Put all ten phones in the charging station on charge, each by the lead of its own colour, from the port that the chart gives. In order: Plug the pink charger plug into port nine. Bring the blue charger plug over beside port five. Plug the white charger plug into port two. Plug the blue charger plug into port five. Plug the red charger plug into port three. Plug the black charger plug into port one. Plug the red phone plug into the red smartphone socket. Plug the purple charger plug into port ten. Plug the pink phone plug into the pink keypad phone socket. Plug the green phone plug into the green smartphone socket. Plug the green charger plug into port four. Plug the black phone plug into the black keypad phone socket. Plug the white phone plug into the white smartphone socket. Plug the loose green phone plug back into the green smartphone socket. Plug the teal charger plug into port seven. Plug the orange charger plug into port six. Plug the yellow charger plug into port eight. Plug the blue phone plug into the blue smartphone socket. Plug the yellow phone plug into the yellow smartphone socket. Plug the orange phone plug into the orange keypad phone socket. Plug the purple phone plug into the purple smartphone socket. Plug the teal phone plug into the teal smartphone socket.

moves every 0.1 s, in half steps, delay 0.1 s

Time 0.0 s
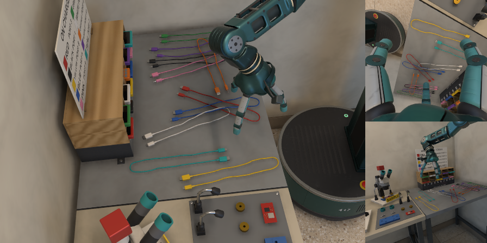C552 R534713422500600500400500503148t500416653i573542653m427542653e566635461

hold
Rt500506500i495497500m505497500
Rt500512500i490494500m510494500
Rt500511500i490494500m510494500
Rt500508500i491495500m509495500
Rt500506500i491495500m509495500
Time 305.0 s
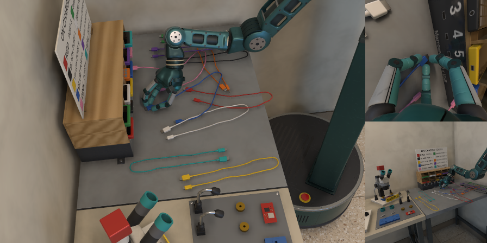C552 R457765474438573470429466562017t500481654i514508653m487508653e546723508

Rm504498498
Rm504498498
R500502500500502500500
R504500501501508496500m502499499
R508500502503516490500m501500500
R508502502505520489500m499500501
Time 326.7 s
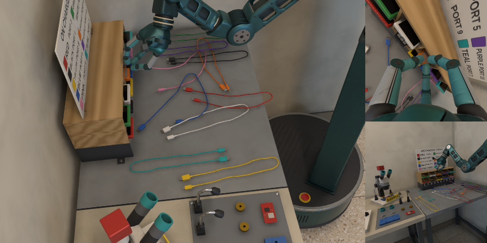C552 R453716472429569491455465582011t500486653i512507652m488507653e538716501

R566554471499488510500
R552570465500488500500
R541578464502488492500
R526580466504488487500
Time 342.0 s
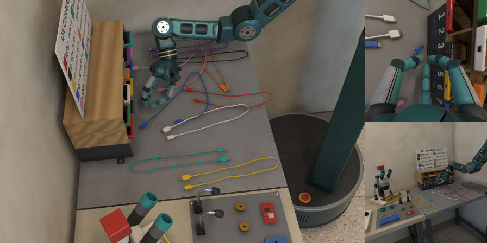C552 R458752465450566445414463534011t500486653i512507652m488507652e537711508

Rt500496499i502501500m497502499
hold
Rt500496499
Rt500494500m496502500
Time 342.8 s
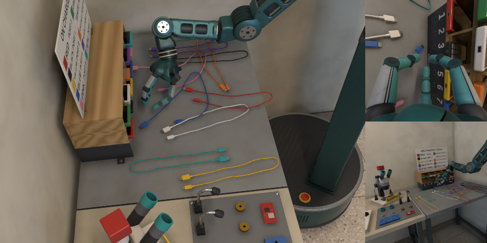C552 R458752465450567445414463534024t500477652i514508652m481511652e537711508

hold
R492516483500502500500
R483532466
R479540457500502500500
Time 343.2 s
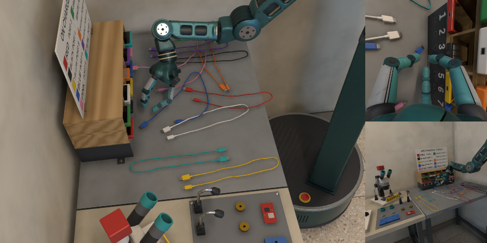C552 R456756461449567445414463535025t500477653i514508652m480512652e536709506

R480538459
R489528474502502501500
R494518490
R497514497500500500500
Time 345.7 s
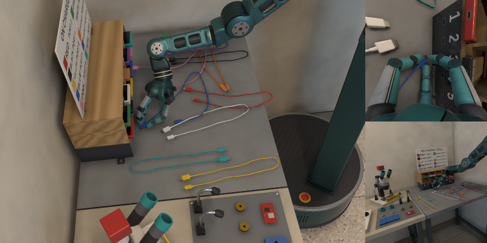C552 R453765455449567446414463535017t500481653i514508652m486508653e530703502

Rm503498499
R502500501500502500500m504498498
R507500506503514497500t500502500
R513500512506526493500m504498498
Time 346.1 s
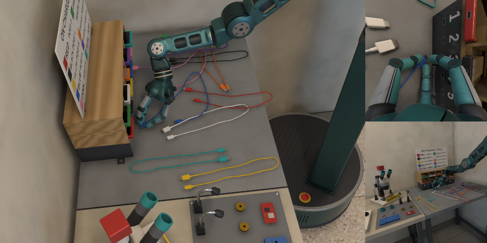C552 R453765456447568449415463538015t500482654i514508652m488507652e532705502

R519500514507532491500t500502500m503498499
R521500514507534490500m502499500
R517500513507530490500
R511502512508526488500
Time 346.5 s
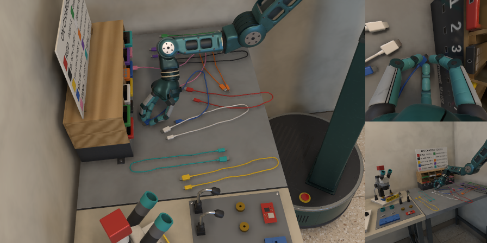C552 R457764459442574465424466555014t500482654i514508652m489506652e541713502

R509502511506522487500
R512502510506522487500
R512502510506522487500
R512502510506522485500
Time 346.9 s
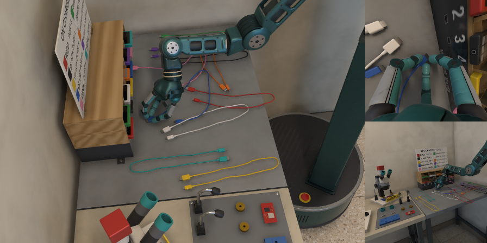C552 R459765461445580478431470566014t500482654i514508652m490506652e543715501

R509504511505522483500
R509504513505524483500
R509504513504524480500m497502500
R509504511504522480500
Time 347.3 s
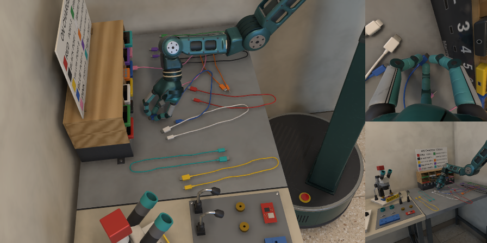C552 R461765464452587490440476576014t500482654i514508652m490506652e542713499

R509504511504522480500m496502501
R509504513504522480500m496502502
R504506509505514476500m498501502
R497506503504504472500
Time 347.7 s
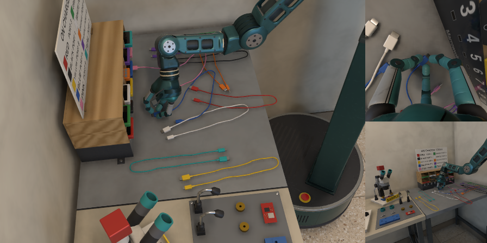C552 R463765466465594498448482584015t500483654i514508652m487508652e538710498

R496506501502500471500
R496506501501500473500
R499506502501500482500
hold
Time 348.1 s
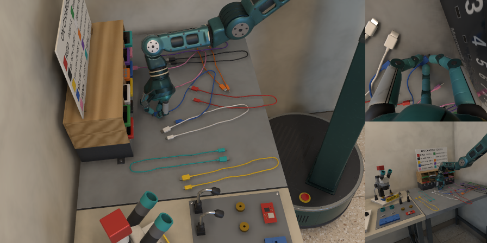C552 R462765466482598499446491584015t500483654i514508652m487508653e527697496

hold
hold
Rt500497499m498501499
hold
hold
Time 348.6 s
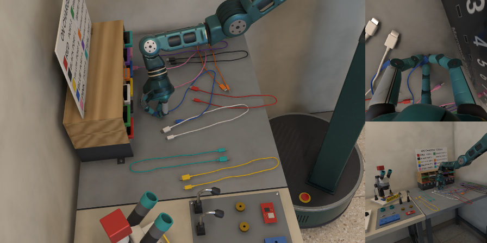C552 R462766466483598499446491584017t500482653i514508652m486508652e526696496

Rt500496500m497502501
Rt500495500i499499500m497502501
R500502500t500494501i498499500m498501501
Rt500493502i498499500
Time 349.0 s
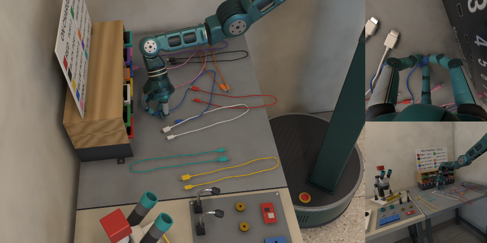C552 R462766467483598499446491584021t500479652i514508652m484510652e526696497

Rt500496502i498499500
Rt500499502
Rt500501501
Rt500502501i501500500
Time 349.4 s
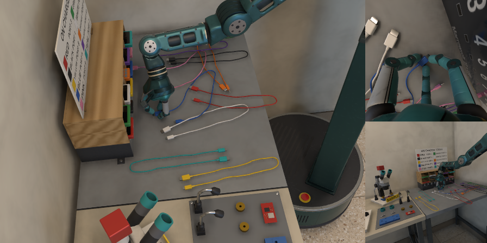C552 R463766467483599499446491584021t500478653i513507653m483510653e526696497

hold
Rt500500501i502501500
Rt500498501
Rt500496501
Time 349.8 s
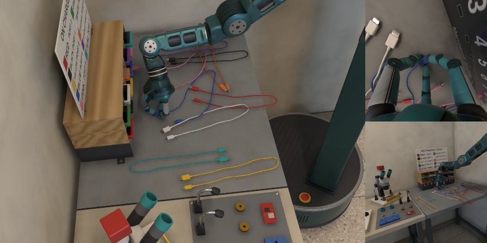C552 R463765466483599499446491584021t500480654i514508653m483510653e526696496

Rt500495501i499500500
Rt500495500
R500500500
R500498500501496498500
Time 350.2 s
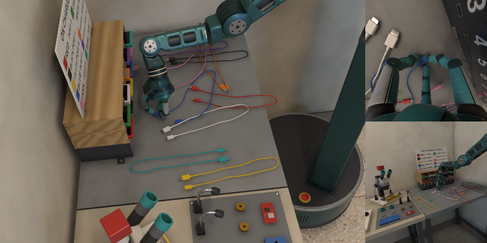C552 R463765467483599499446491584023t500476653i514508653m483510653e526696497

R499498498499490496500t500498501
R498498499500484492500t500500501
R502496501500484492500t500503500
Rt500504500
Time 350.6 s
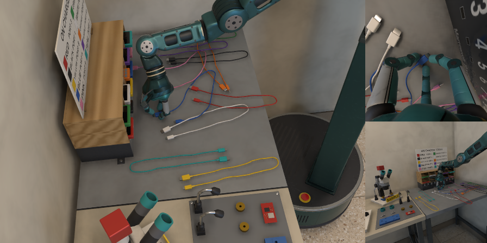C552 R463765466488599498438494578023t500476654i514508653m483510653e519684495

R502498501t500503499
Rt500502499
hold
hold
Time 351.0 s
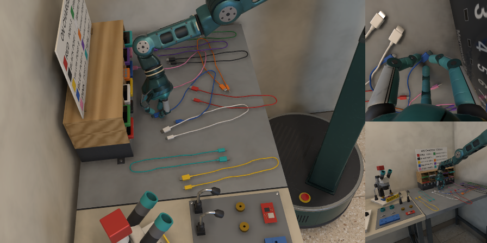C552 R463765466488599498437494578021t500479653i514508653m483510653e519683495

hold
R500498500e502512501
Re510532503
Re513550504
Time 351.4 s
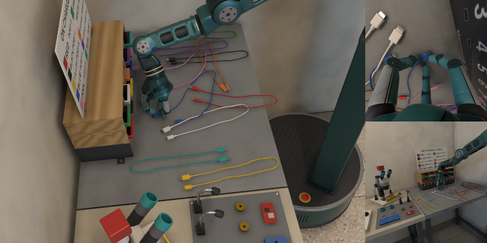C552 R463765466488599498437494578021t500479653i514508653m483510653e520686495

Re513556504
Rt500501500e510556503
Re508552502
Re504546501
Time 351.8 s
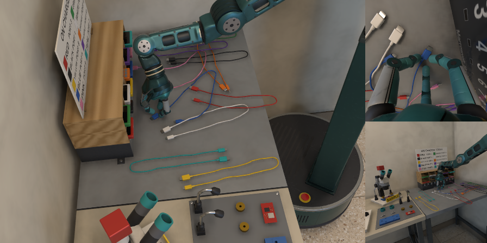C552 R463765466488599498437494578020t500480653i514508653m483510653e523698496

R500500500e502538501
Re500530500
R500502500
Re500508500
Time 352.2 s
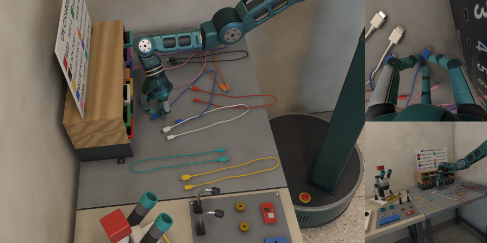C552 R463765466488599498437494578020t500480653i514508653m483510653e523705496

R500500500
hold
hold
hold
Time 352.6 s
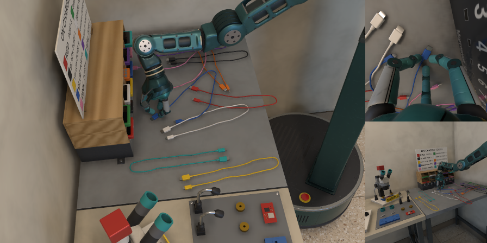C552 R463765466488599498437494578020t500480653i514508653m483510653e523705496

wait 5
R500484500498500506500t500505500i498499500m504497500
R502472501496500513500t500504498i497498498m504498498
R504478501495500524500t500507497i492495496m509495496
R504488501493500533500t500501500i499500500m501499500
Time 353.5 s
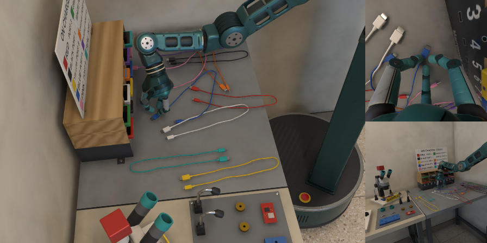C552 R463761466482598496438492578013t500484652i511507652m486508652e528712497

R506486502491502545500t500503500i497498499m504498499
R504476501492504552500t500506498i494497497m507496497
R504466501494506559500t500499500i501501500m500500501
R502456501495508561500t500498501i505503502m497502502
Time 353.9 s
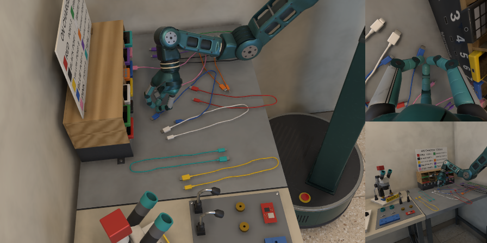C552 R463757467450586491445476580001t500490651i506504650m492505650e544729500

R502448501496508551500t500497502i505503503
R498446501498506537500
R496466501499502518500
R498490499500500506500
